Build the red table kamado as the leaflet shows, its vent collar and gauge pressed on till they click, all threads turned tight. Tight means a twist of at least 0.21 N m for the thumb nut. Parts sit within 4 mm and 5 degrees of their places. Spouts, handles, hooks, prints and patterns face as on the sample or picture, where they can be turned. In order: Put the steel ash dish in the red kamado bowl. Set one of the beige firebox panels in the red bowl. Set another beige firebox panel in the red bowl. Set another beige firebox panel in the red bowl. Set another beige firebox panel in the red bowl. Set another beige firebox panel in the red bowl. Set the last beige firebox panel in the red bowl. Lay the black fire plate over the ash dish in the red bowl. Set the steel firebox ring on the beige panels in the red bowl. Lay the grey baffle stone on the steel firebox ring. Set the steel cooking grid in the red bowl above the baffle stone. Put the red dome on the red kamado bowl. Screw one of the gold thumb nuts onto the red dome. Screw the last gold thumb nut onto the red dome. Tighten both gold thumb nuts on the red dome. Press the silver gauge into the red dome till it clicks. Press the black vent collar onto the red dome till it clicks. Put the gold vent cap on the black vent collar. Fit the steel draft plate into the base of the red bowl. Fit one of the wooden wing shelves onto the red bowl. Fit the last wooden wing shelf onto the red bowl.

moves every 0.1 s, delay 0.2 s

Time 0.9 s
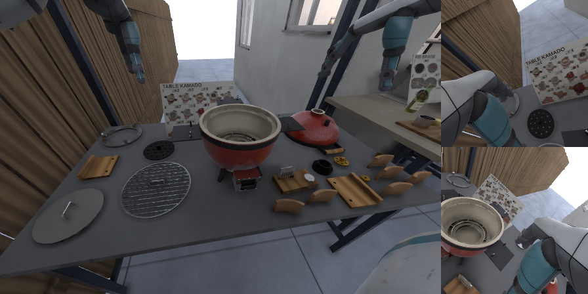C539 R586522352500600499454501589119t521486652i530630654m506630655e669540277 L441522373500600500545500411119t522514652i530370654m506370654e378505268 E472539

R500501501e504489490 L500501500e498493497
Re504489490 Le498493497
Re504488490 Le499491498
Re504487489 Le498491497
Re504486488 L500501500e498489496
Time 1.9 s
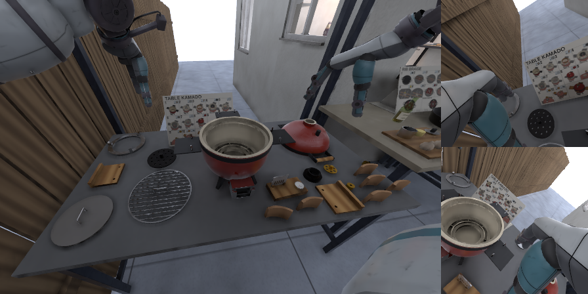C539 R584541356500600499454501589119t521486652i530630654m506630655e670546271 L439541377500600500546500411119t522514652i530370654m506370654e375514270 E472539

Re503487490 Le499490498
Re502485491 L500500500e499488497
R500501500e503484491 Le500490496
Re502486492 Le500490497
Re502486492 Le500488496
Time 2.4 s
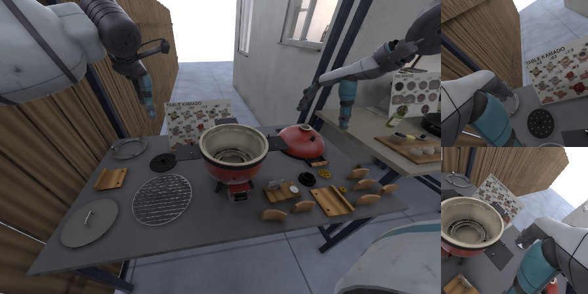C539 R582553358500600499454501589119t521486652i530630654m506630655e671549268 L438553380500600500545500411119t522514652i530370654m506370654e373519271 E472539

Re503484491 Le501487496
Re503482492 Le502488497
R500500500e502484493 Le501489496
Re502484494 Le502487496
Re503482493 L500499500e502485495
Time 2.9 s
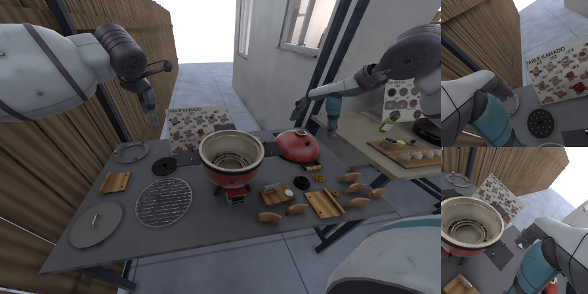C539 R581564362500600499454501589119t521486652i530630654m506630655e670552267 L436564383500600500546500411119t522514652i530370654m506370654e372524272 E472539

R500499500e503482494 Le503486495
Re502486495 Le503488496
Re502489496 L500498500e502491497
Re501493497 Le501496498
hold
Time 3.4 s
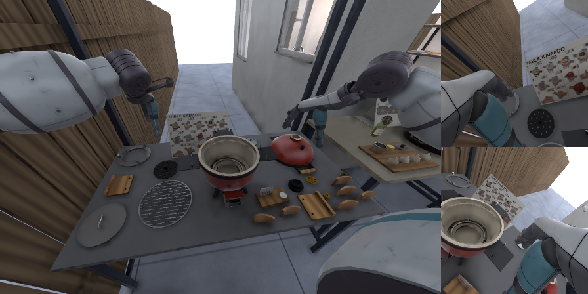C539 R578576366500600499454501589119t521486652i530630654m506630655e669555268 L434576388500600501546500411119t522514652i530370654m506370654e371529274 E472539

R500497500e500497499 L500496500e501495498
hold
R500498500 L500497500
hold
L500498501
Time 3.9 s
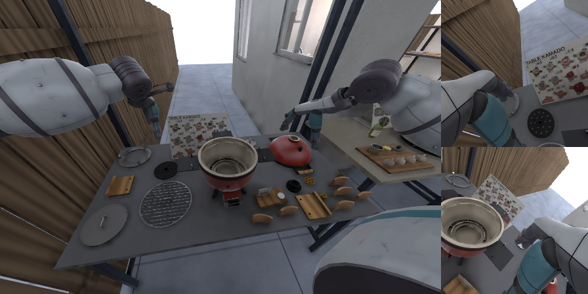C539 R577579368500600500454500589119t521486652i530630654m506630655e669556269 L433579389500600500546500411119t522514652i530370654m506370654e371530275 E472539

hold
hold
Li499500500m500506500
Li496500500m500535495
Li494500499m501564471
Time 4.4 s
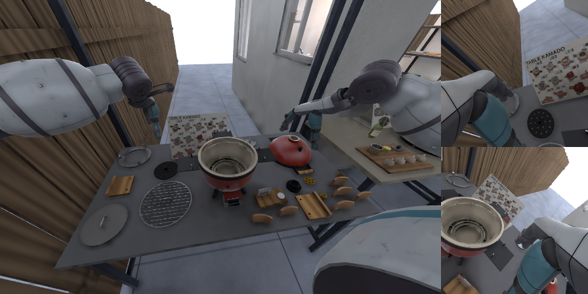C539 R577579368500600499454501589119t521486652i530630654m506630655e669556269 L433579389500600500546500411119t522514652i530370654m506370654e371530275 E472539

Li493500499m502562449
Lm502536448
hold
Lm501503488
Lm501501496
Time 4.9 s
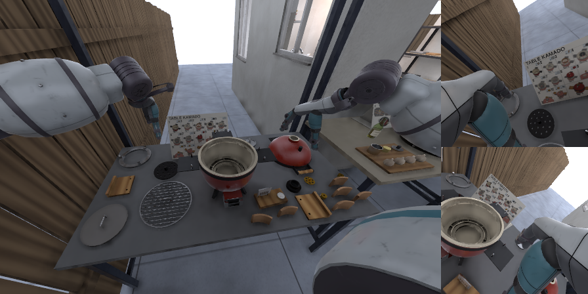C539 R577579368500600499454501589119t521486652i530630654m506630655e669556269 L433579389500600500546500411086t522514652i522370653m508444600e371530275 E472539

hold
Lm500500499
hold
Ri501500500m501500500
Ri503500500m502500500
Ri503500500m503500500
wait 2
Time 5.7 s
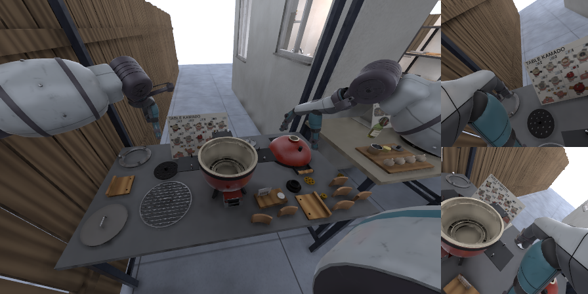C539 R577579368500600499454500589119t521486652i532629654m507630655e669556269 L433579389500600500546500411085t522514652i521370653m509446593e371530275 E472539

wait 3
R501493498500497500500t500502501i501495501m500498500
R501485496500493500500t500505501i501492501m500494500
R501474493500489500500t500508501i500490500m500491500
R501467491500486500500t500510501i500490500m500490500
R501464490500484500500t500511501i500490500m500490500
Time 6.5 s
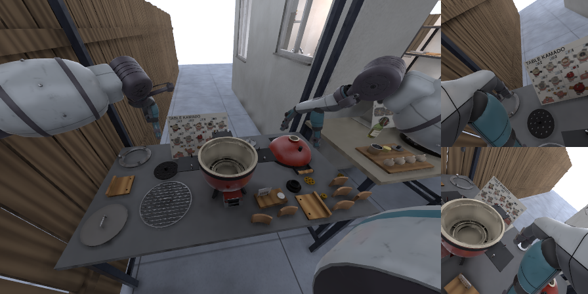C539 R578576367500600500450500586118t521488652i534624655m509628654e669557269 L433579389500600500546500411085t522514652i521370653m509446593e371530275 E472539

R501466490500484500500i500490500m500490500e498496510
R501473492500487500500i500490500m500489500e498494509
R501482495500492500500t500502498i500490500m500489500
R501491498499496500500t500505499i500489500m500489500
Rt500508500i500489500m500489500
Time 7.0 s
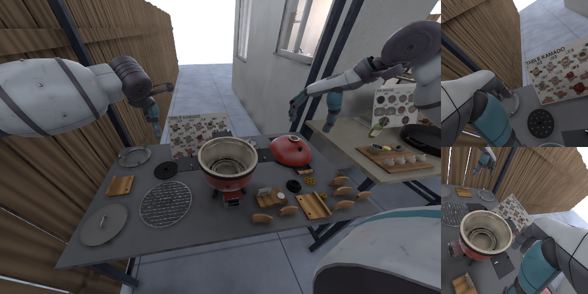C539 R578559362500600501429500570087t522502654i534607655m509611654e668556273 L433579389500600500546500411085t522514652i521370653m509446593e371530275 E472539

Rt500510500i500489500m500489500
R500500500t500511500i500489500m500489500
Rt500510500i500495500m500489500
Rt500510500i500495500m500495500
Rt500511500i500496500m500495500 B500499499
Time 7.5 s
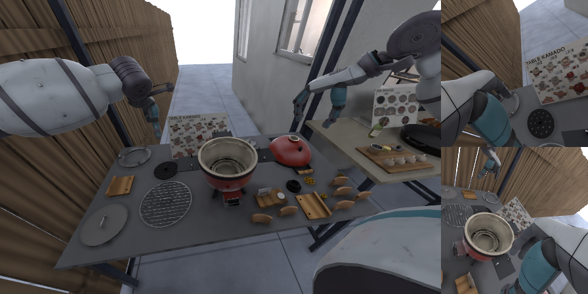C539 R578557361500600500426500568058t522513653i534590655m509593655e668555274 L433579389500600500546500411085t522514652i521370653m509446593e371530275 E472539

Rt500511500m500497500 B500496499
Rt500505499i500497499m500496499 B500493498
Rt501520495i499489497m500489496 B500491497
Rt500502500i500501500m500499500 B500488495
Rt500502500i500501500m500500501 B500485494
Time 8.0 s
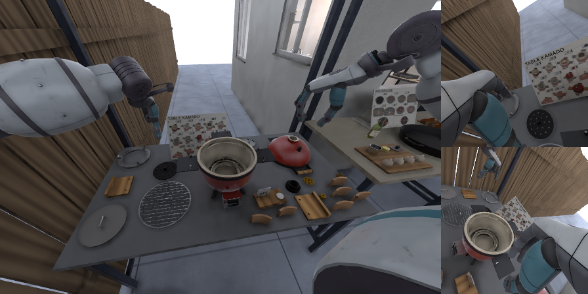C539 R578557361500600500426500568035t522528653i534584654m509585654e668555274 L433579389500600500546500411085t522514652i521370653m509446593e371530275 E472539

Rt499494502i501506502m500505502 B500483494
B500481493
B500479492
B501477491
B501474491
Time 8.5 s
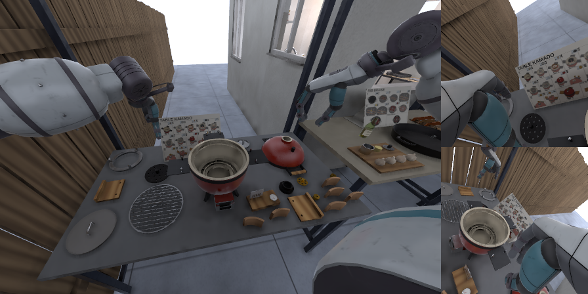C539 R578557361500600500426500568030t521533653i534584655m509583654e668555274 L433579389500600500546500411085t522514652i521370653m509446593e371530275 E472539

B500472490
B500471489
B500469488
B500467488
B500466488
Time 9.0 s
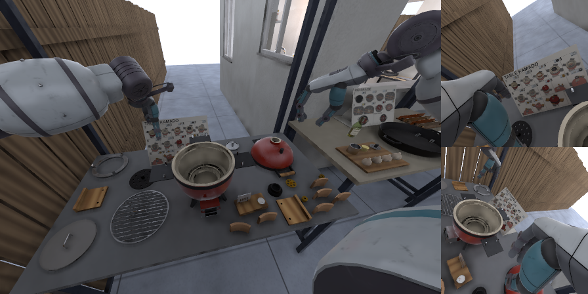C539 R578557361500600500426500568032t521532653i534584655m509584654e668555274 L433579389500600500546500411085t522514652i521370653m509446593e371530275 E472539

B500465487
B500463486
B500462486
B500461486
B500461486
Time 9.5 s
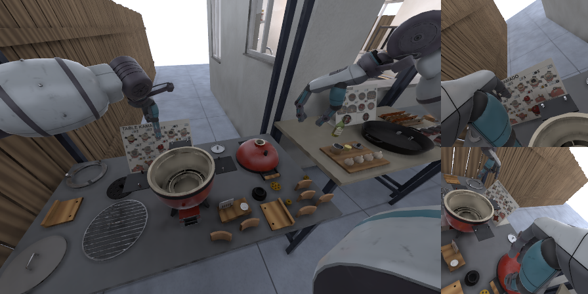C539 R578557361500600500426500568032t521532653i534584655m509584654e668555274 L433579389500600500546500411085t522514652i521370653m509446593e371530275 E472539

B500460485
B500460485
B500460485
B500460485
B500460485
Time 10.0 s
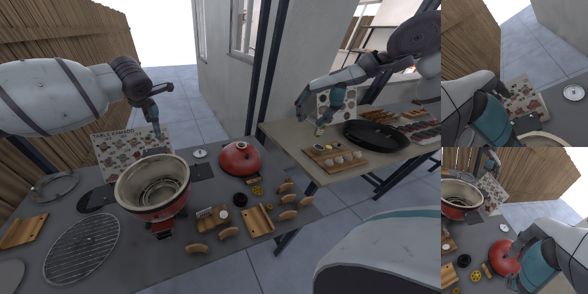C539 R578557361500600500426500568032t521532653i534584655m509584654e668555274 L433579389500600500546500411085t522514652i521370653m509446593e371530275 E472539

B500461486
B500461486
B500461486
B500462486
B500464486
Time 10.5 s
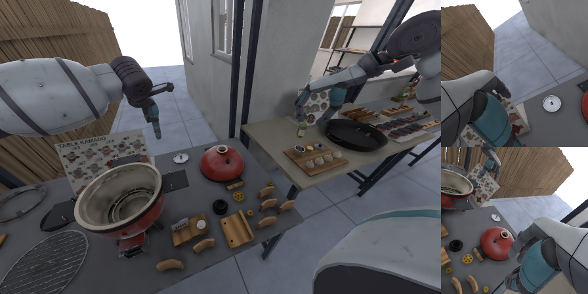C539 R578557361500600500426500568032t521532653i534584655m509584654e668555274 L433579389500600500546500411085t522514652i521370653m509446593e371530275 E472539

B500465487
R499499499 B500466487
B500468488
B500469489
B501471490
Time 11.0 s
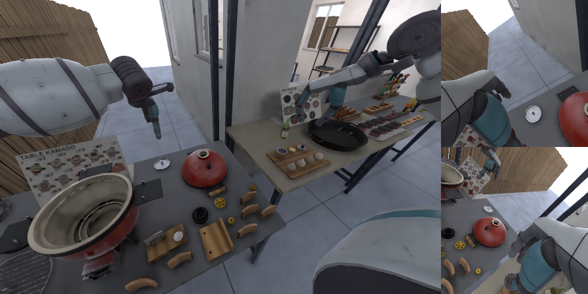C539 R578557361500600500426500568032t521532653i534584655m509584654e668555274 L433579389500600500546500411085t522514652i521370653m509446593e371530275 E472539

B501473490
B500475490
B500477491
B500479492
B500481493
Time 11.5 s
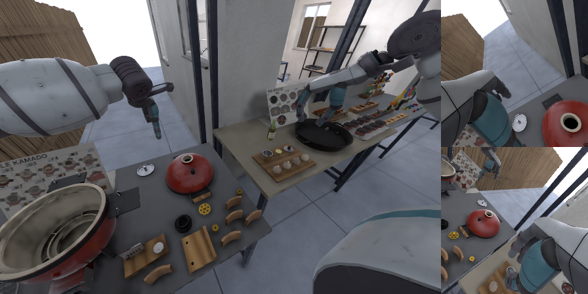C539 R578557361500600500426500568032t521532653i534584655m509584654e668555274 L433579389500600500546500411085t522514652i521370653m509446593e371530275 E472539

B500484494
B500486495
B500489496
B500492497
B500494498
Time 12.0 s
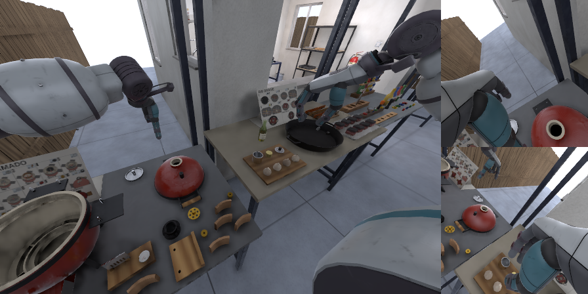C539 R578557361500600500426500568032t521532653i534584655m509584654e667555274 L433579389500600500546500411085t522514652i521370653m509446593e370530275 E472539

hold
hold
hold
hold
E502500
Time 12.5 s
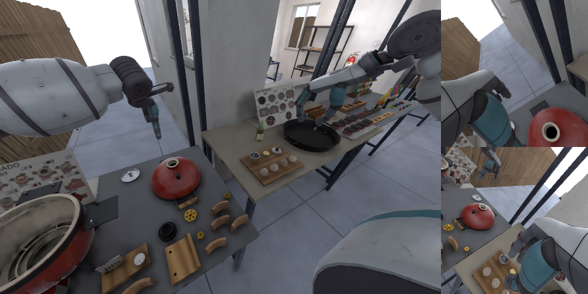C539 R578557361500600500426500568032t521532653i534584655m509584654e667555274 L433579389500600500546500411085t522514652i521370653m509446593e370530275 E472539

E518501
E547502
E582504
E610505
E623506
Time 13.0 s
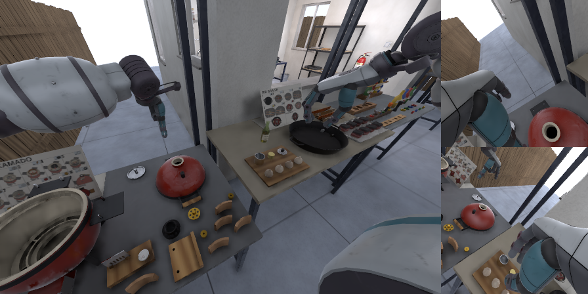C540 R587557356500600500431500572032t521532653i534584655m509584654e670555262 L444579393500600500539500408085t522514652i521370653m509446593e374530284 E475539

E620505
E599504
E565503
hold
hold
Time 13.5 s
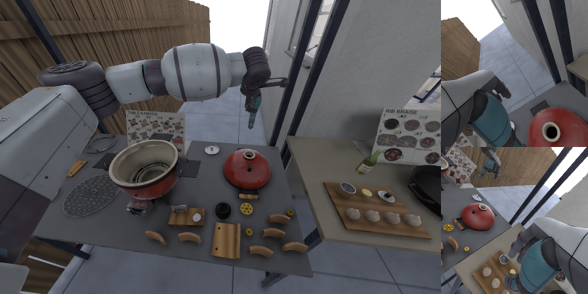C541 R643556285500600500484500599032t521532653i534584655m509584654e659555161 L545579397500600500481500402085t522514652i521370653m509446593e426530346 E510541

hold
hold
hold
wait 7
L496506504500498500500t500498500i500509502
L492513510500496500500t500495501i500512502
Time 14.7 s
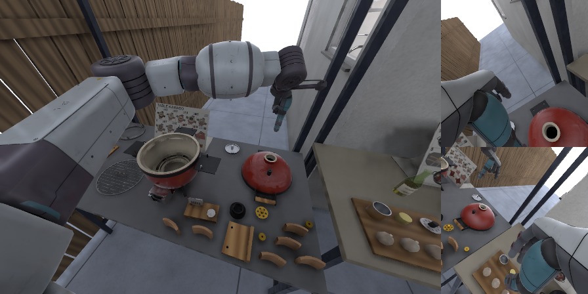C541 R648556268500600500495500600032t521532653i534584655m509584654e650555143 L564578391500600500469500405085t522514652i521370653m509446593e440530354 E516541

L487522517500494500500t500492501i500513501
L484528522500492500500t500491501i500511500
L480535525500490500500t500490500i500510500e494515500
L479537527500489500500t500490500i500510500e494515500
L478537528501489500500t500489500i500511500e495517500
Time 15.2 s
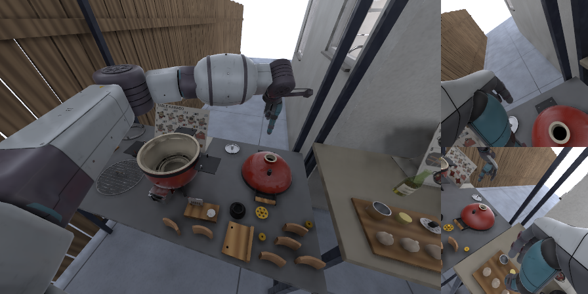C541 R648556268500600500495500600032t521532653i534584655m509584654e650555143 L558589399500600500480500402067t522504653i522388654m509446593e438535354 E516541

L477539528501489500500t500489500i500511500e497519500
L477537529501488500500t500489500i500511500e498518499
L477538528500488500500t499489500i500511500e500519499
L478538528500489500500t500489500i501510500e501519499
L478539528501489500500t500490500i501504500e503519499
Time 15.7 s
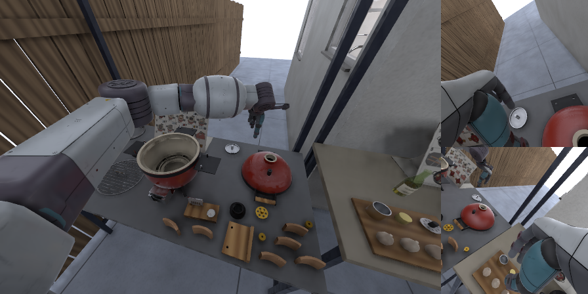C541 R648556268500600500495500600032t521532653i534584655m509584654e650555143 L547609414500600500501500400041t522487653i522405654m509446593e436544354 E516541

L478538528501489501500t500490500i500504500e505519499
L478537528501489501500t500498500i500504500e507519499
L478538528501489500500t501484497i502520496m500500497e508519498
L479537529501489500500t500499500i500501500m500499500e510518497
L478537528501488500500t500498501i499495501m500500501e513519498
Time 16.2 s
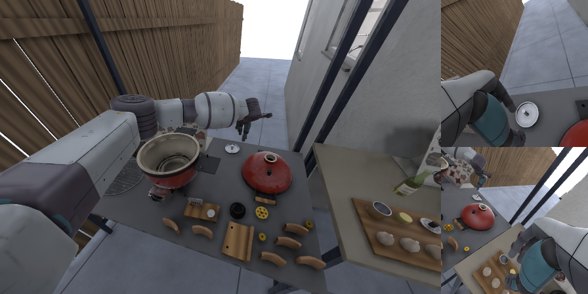C541 R648556268500600500495500600032t521532653i534584655m509584654e650555143 L535630430500600499522499403024t521474653i523415654m509446593e437554353 E516541

L478538527501489500500e515521497
L481534525501490500500e516518497
L484528522501491500500
L488523516501493500500
L492514512501495500500
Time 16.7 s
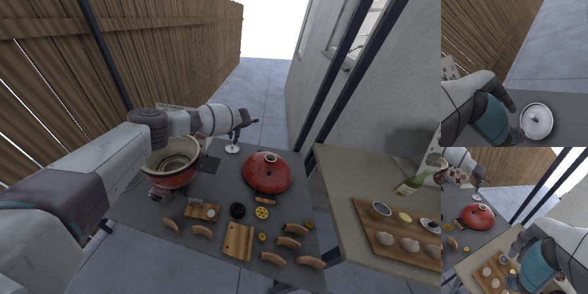C541 R648556268500600500495500600032t521532653i534584655m509584654e650555143 L523650445500600499542499409020t521470654i522414655m509446593e445564351 E516541

L496507506
hold
hold
hold
L504505502
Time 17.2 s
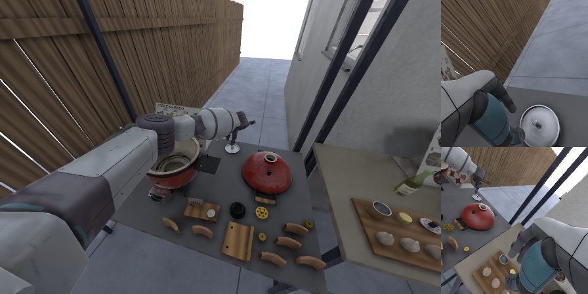C541 R648556268500600500495500600032t521532653i534584655m509584654e650555143 L520655449500600500547500412020t521470654i522414655m509446593e450569350 E516541

L509510505
L513516506
L513518507
L509519505
L504517502
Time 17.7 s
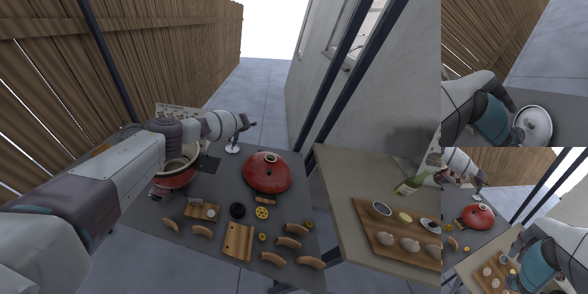C541 R648556268500600500495500600032t521532653i534584655m509584654e650555143 L524661451500600499547499412020t521470654i522414655m509446593e456571349 E516541

L501516500
L500513500
L500507500
hold
L500500500
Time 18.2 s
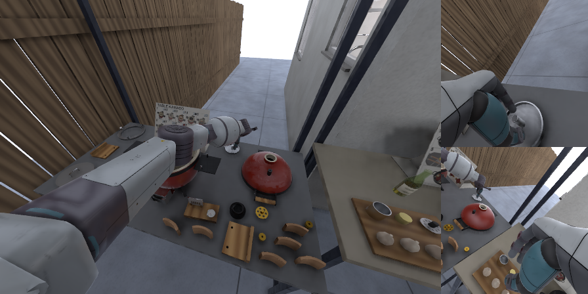C541 R648556268500600500495500600032t521532653i534584655m509584654e650555143 L526669452500600500547500412020t521470654i522414655m509446593e464577346 E516541

Lt500496500i500502500
Lt500493499i501505500
Li501505500
Lt500495500i501505500
Li500505500
Lt500497500i500505500
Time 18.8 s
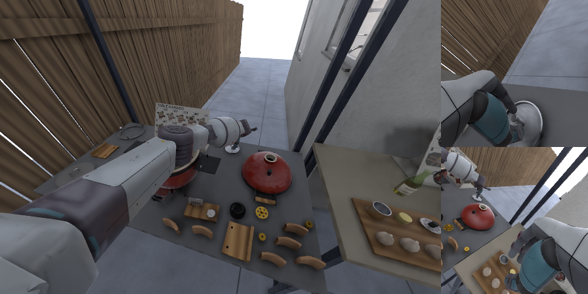C541 R648556268500600500495500600032t521532653i534584655m509584654e650555143 L526669452500600500547500412012t522464653i523418655m509446593e464577346 E516541

Lt499495500i500505500
Lt500495500i501505500
Lt500496500i501506500
Lt500499499i500502499
Lt501493498i501507498m500500498
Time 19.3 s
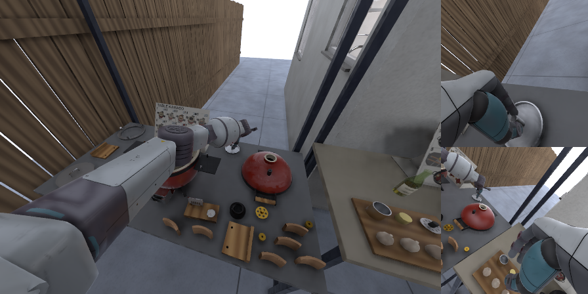C541 R648556268500600500495500600032t521532653i534584655m509584654e650555143 L526669452500600500547500412003t521459654i524425655m509446593e464577346 E516541

Lt501486495i502513495m500501496
Lt502482494i503517494
Lm500500496
Lm500500496
Lm500500496
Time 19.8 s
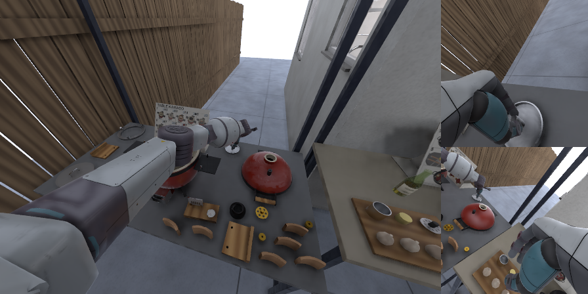C541 R648556268500600500495500600032t521532653i534584655m509584654e650555143 L526669452500600500547500412000t521457653i524427655m509447589e464577346 E516541

Lm500500496
L500498500
L500492500m500500496e497492503
L499483499
L494470496m500499497
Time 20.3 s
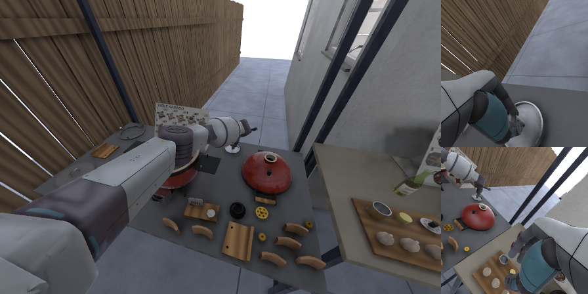C541 R648556268500600500495500600032t521532653i534584655m509584654e650555143 L526669452500600500547500412000t521457653i524427655m509446583e464577346 E516541

L488463491500499500500
L480458486500498500500
L475458481499497500500m500499498e452475507
L473459479499497500500e453474504
L473459479499497500500e455476501
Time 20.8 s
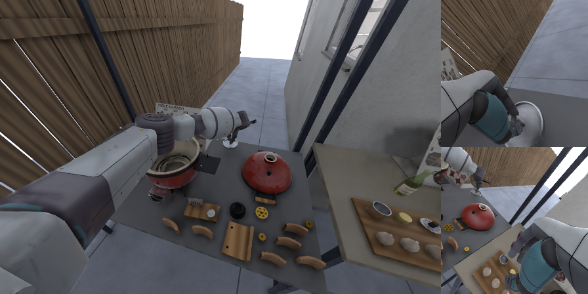C541 R648556268500600500495500600032t521532653i534584655m509584654e650555143 L520651447500600501549501413001t521457653i524427655m509445580e449568350 E516541

L473458479499497500500e458478499
L473459478498497500500e460478497
L473457479498497500500e463478496
L472458479499497500500e464479494
L472459478499497501500e465480492
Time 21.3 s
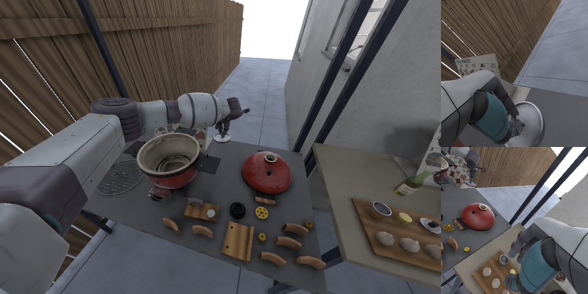C541 R648556268500600500495500600032t521532653i534584655m509584654e650555143 L505629436500600501553501415001t521457653i524427655m509444578e425555351 E516541

L471460477499497501500e466481491
L468465476498497500500e465483489
L466468474498496500500e463485487
L463473472499496500500e461488484
L460482469499497500500e460492481
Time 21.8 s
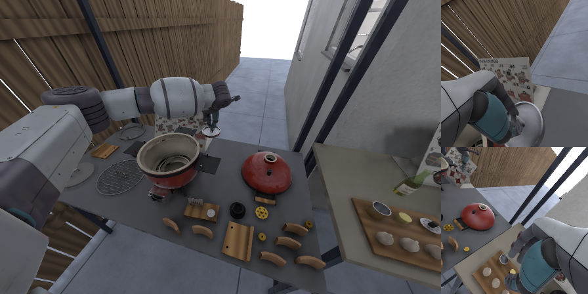C541 R648556268500600500495500600032t521532653i534584655m509584654e649555143 L489609424500600501558501419001t521457653i524427655m509444578e404546347 E516541

L458488468499497500500e459494478
L458496467499496501500e460498476
L458504468499496501500e460501474
L458509468498497500500e461502472
L458514468498497500500e463504471
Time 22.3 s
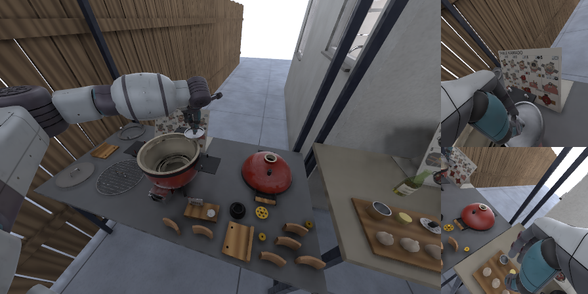C541 R648556268500600500495500600032t521532653i534584655m509584654e650555143 L467602408500600502563501422001t521457653i524427655m509444578e382542336 E516541

L459514469499497500500e464503469
L461517470499497500500e467504469
L465522472e472504471
L475531480499498500500
L486538489
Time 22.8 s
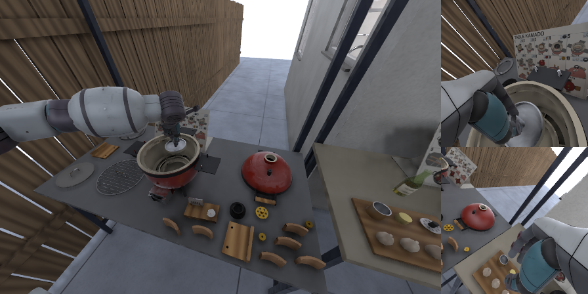C541 R648556268500600500495500600032t521532653i534584655m509584654e650555143 L445610391501600501567500426001t521457653i524427655m509444578e362543320 E516541

L495542496
L498543500500500501500
L500544500e506512505
L500544499e507511506
L500541500e506512505
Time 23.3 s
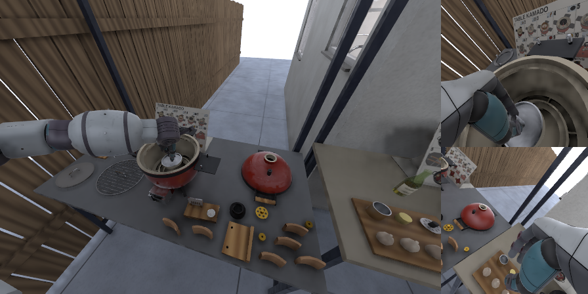C541 R648556268500600500495500600032t521532653i534584655m509584654e649555143 L439631387500600500568500427001t521457653i524427655m509444578e357549315 E516541

L500539500e505514504
L500530500e505511503
L500520500e503507502
L500508500
L500503499
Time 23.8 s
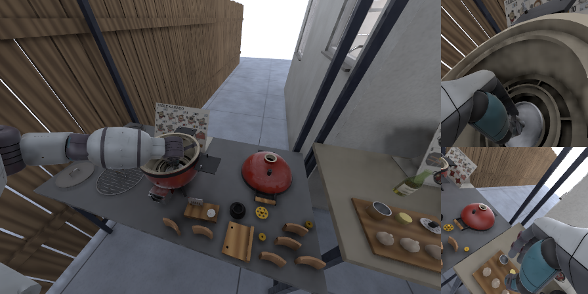C541 R648556268500600500495500600032t521532653i534584655m509584654e650555143 L439652387500600500568500427001t521457653i524427655m509444578e361556318 E516541

Lt503484495
hold
hold
L500502501
L500503502
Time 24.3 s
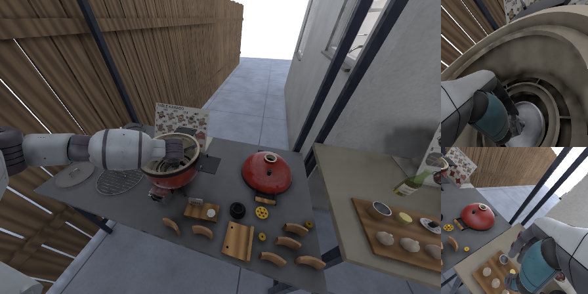C541 R648556268500600500495500600032t521532653i534584655m509584654e650555143 L439653387500600500568500427001t522457653i524427655m509444578e362557318 E516541

L500504503
L501504503
L501505502
L500505500
L500505500
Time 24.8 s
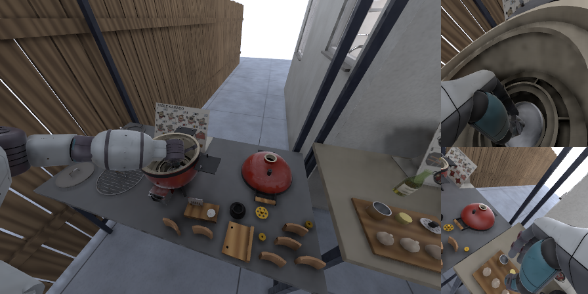C541 R648556268500600500495500600032t521532653i534584655m509584654e650555143 L439655388500600500568500427001t522457653i524427655m509444578e362558318 E516541

L500505500
L500505500
L500504499
L500503499
hold
